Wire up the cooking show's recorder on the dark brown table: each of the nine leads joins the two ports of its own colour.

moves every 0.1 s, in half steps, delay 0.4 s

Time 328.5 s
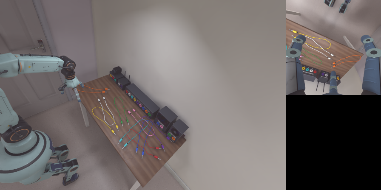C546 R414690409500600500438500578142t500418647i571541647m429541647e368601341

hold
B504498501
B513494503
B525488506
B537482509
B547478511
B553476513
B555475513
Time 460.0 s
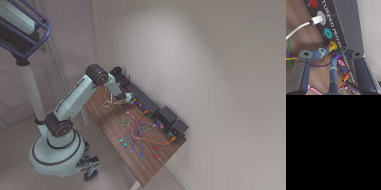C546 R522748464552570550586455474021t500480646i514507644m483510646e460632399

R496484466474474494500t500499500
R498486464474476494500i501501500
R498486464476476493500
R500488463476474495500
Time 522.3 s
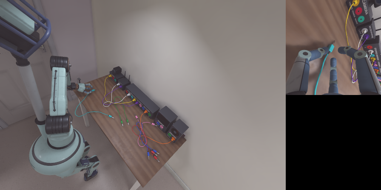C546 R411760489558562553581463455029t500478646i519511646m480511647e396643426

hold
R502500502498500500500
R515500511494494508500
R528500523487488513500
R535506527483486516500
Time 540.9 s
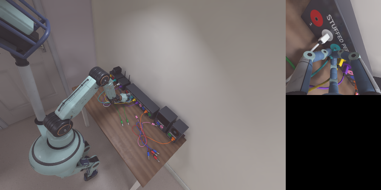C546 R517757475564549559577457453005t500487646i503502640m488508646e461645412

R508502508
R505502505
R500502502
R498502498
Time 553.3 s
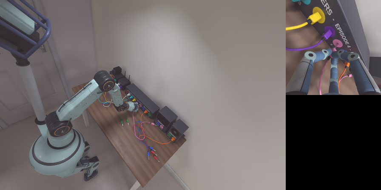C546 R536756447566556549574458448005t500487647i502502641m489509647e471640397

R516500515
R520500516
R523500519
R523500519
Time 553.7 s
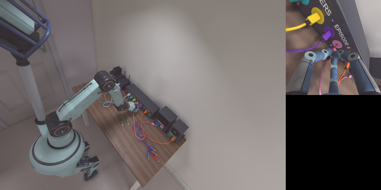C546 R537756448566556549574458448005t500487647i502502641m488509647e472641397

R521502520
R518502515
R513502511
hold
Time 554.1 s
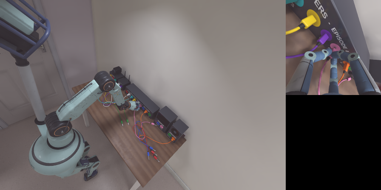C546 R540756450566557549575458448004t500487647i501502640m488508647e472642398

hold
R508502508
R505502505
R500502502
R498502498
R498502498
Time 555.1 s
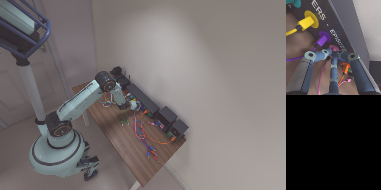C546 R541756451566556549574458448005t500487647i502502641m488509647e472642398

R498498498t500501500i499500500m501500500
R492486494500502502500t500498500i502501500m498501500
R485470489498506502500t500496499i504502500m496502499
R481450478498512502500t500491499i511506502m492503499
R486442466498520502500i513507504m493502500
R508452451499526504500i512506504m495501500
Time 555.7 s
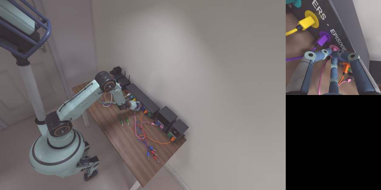C546 R540756451566556549574458448006t500486647i502502642m488510648e472642398

R530474442497530507500i508504503m498499500
R546490439497532507500i505502502
R552500439497532507500
R554504441497532507500t500501500i502501501
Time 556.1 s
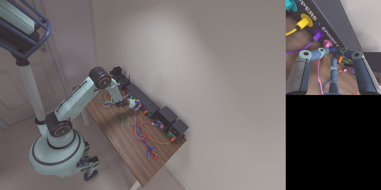C546 R538746445570558541569459440024t500478646i512508644m481513647e466633395

R555508443499532506500
R555512443499532506500
R555514443499532506500
R553520445502532508500
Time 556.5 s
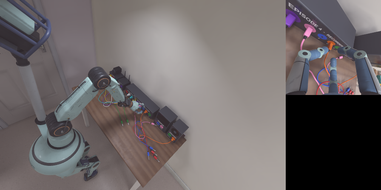C546 R548744431574562524556462426029t500477646i518511646m480512647e466630391

R548528450501530506500
R535544463499530506500
R520554479499528506500
R508546492501522504500
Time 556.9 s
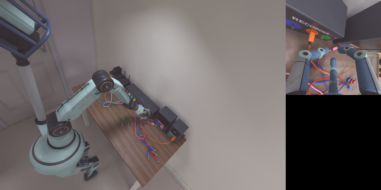C546 R560747418574566506538464415029t500478646i519511647m480512647e471633389

R503532497500516502500
R500516500500510502500
hold
hold
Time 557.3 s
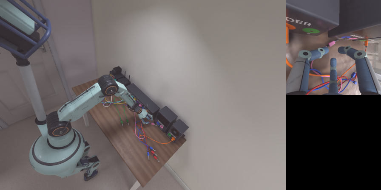C546 R567755411571570492523466409029t500478646i519511647m480512647e478642390

R518504498500498498500
R536510498
R544518496500498500500
R542522497
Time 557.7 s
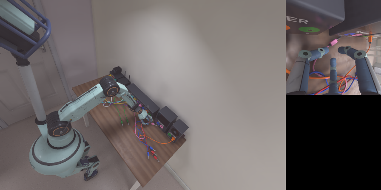C546 R567760411569571487516467407029t500478646i519511647m480512647e479646392

R528526498502498500500
R510526500
R502516500
hold
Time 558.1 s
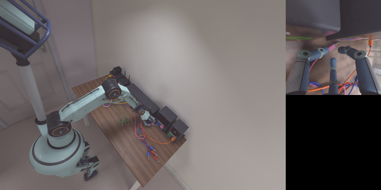C546 R574762410570571487517466407029t500478646i519511647m480512647e483650392

Rt500499501
hold
Rt500505501i495497500m505496500
R500506498t500505500i496498500m504497500
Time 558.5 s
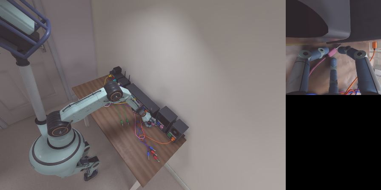C546 R577766410570570488518467407029t500478646i519511647m481512647e485655392

R499508496t500507497i491495496m509494496
Rt500513494i483490491m516490491
R500504498t500515493i480488488m520488488
Rt500511495i488493493m514490492
Rt500508496i494496497m511491493
Rt500510495i494496497m513489491
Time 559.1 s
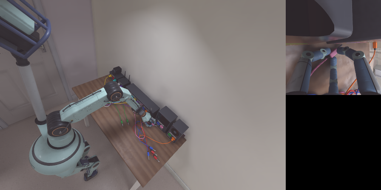C546 R577767410570570489518467407018t500484646i515509646m485509646e486655392

Rt500512494i492496496m515487490
Ri491495496m516487489
hold
R500502498t500513493m516486488
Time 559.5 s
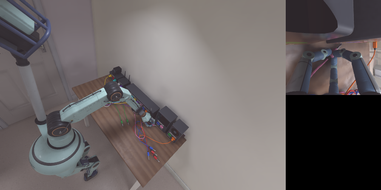C546 R577767410570570488518467407008t500486645i506504641m488509645e486655392

R492498494500498500500
R485490487500494500500
R481482480500488498500
R478478476499480494500t500508496i499500499m510488493
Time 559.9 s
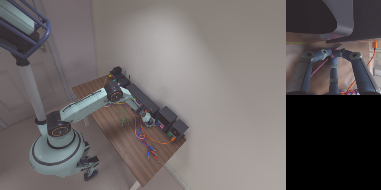C546 R577767410570570488518467407008t500486645i506504642m488509645e486655392

R478478474498472492500
R482478473498468490500
R489480468499464488500i499500500m510488492
R496482466501462487500
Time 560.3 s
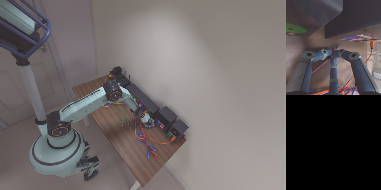C546 R574764407572569493523466409007t500486645i505503642m488508645e484651390

R507486466502464489500t499511495i498499499m512486491
R515490466502464489500t499512494i496498498m513485490
R522492469502464489500t499511494i498499499m512486491
R526494468504462489500t499511495i500499500m511487492
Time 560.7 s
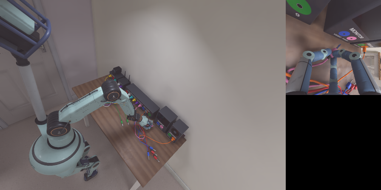C546 R571759401577563510542463417008t500486645i505503642m487508646e484644383

R526496468504462489500t499512494i498498499m513486490
R526498472504464491500t499514493i496497498m514485489
R531498475506466490500t499512493i498499499m513486490
R532500478506470490500t499511494i501500500m511487491
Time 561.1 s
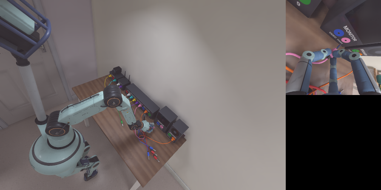C546 R574757394576556532559459430007t500485645i505503642m487507645e488644372

R528504488503478493500t499513493i499499499m513485489
R522506497501484496500t499511494i501500501m511486491
R513504501502492498500t499511495i503501502m510487492
Rt499511495
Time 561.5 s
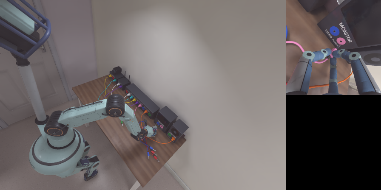C546 R580756388569549552572457445007t500486645i505503642m487507645e494649360

Rt499511495
hold
R500500500498498500500t499507496i497499498m508492495
R500498502495496507500t500506497i498499499m507493496
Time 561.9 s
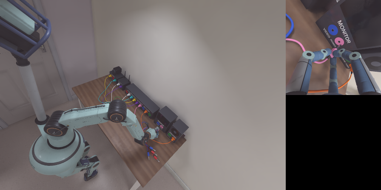C546 R584757388565547560576456452009t500485645i507504643m487507645e497655355

R503498503490492512500
R505498505487490515500t499508496i501500500m507491494
R507498505487492515500t499509495i498499499m509489493
R507498505487492515500t499510495i497498498m510489493
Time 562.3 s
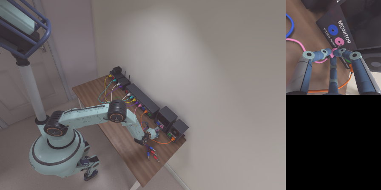C546 R584757388564548560577456453009t500485645i507504643m487507645e497655355

R507498503487490513500t499510495m510489493
R507498505490494508500t499510495
R508500506t499510495
R508500508
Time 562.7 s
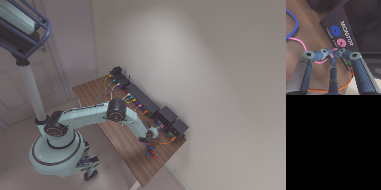C546 R585757389555560559584461462009t500485645i507504642m487507645e496653355

R508500508
R508500506
R505500505t499510495i499499500
hold
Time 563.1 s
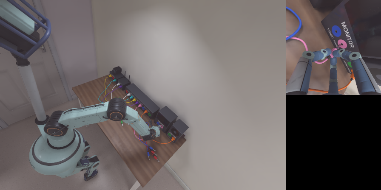C546 R587757390550566557587463467008t500485645i506503642m487508645e496653356

hold
hold
R508500506
R513500513
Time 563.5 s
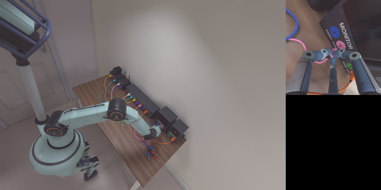C546 R588757391550566557587463467008t500485645i506503642m487507645e496654357

R516502517t499510495i500498500
R518502516t499511494i499498499m512489492
R521502520t499513494i497496498m514488491
R523500521t499515492i494496496m515487489
R521502520t500514493i490496494m518492489
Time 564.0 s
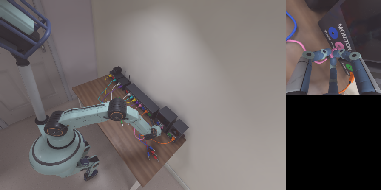C546 R589757392550566557587463467008t500485645i506503642m487507645e497655357

R516504517
Rm518492490
hold
R508504510
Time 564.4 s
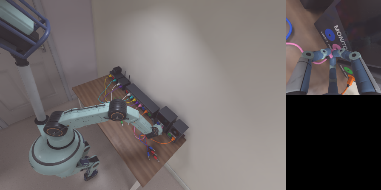C546 R592757395550566557587463467008t500485645i506502642m487506645e498657358

hold
hold
R506504509
R503504505
R500504502
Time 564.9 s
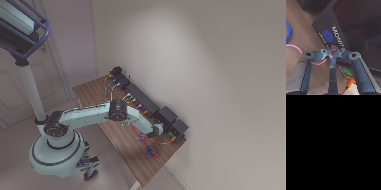C546 R593756396550566557587463467008t500485645i505502641m487506645e498658359

R496504501
Ri491495494m517489489
hold
hold
R500500500
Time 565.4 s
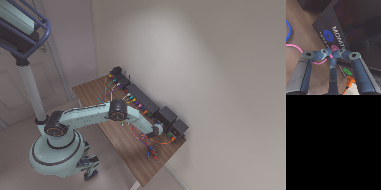C546 R593757395550566557587463467007t500486645i505503641m487507645e498657359

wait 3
Rt500508496i495497497m511492493
R498502500t500501499i499500500m502499499
Rt500498500i502501500m499501500
Rt500496500i504502501m497502500
Rt500496500i505502501m496501500
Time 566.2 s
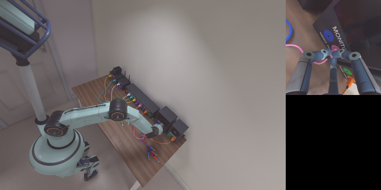C546 R592756395550565557587463467007t500486645i504502641m487508645e498657359

Rm497501500
Ri502501500
Rt500498501i506504503m498501501
R497494497t500497501i508505504
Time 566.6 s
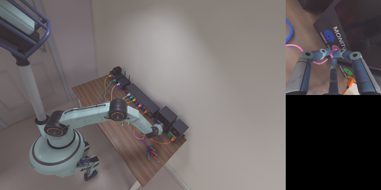C546 R592757395550565557587463467011t500484645i506503641m486509646e498657359

R494482491500502500500i508505504m498501501
R489470486500508500500i506504503
R484462483500514500500
R483456479498522502500i502501501m499500500
R482456475498528502500t500499500
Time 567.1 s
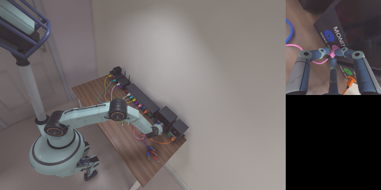C546 R592756395550566557587463467022t500480646i513507644m482511646e497657358

R482460473498532502500
R482466467498532502500i501501500
R481470463498532502500
R483472461498534502500
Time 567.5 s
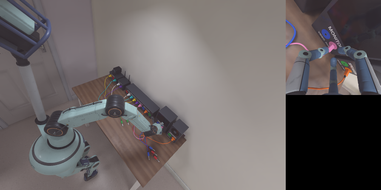C546 R589748391555566551583463458028t500478646i518511646m481511647e493647359

R485474460498532502500
R485478458498532502500
R486482454498534502500
R486486454500534502500
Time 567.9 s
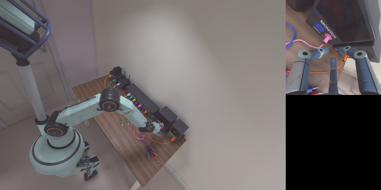C546 R585741383565567536571464439029t500477646i519511647m481511646e485636360

R485492452500532502500
R485498452498532502500
R485506450498534502500
R487510452500534502500
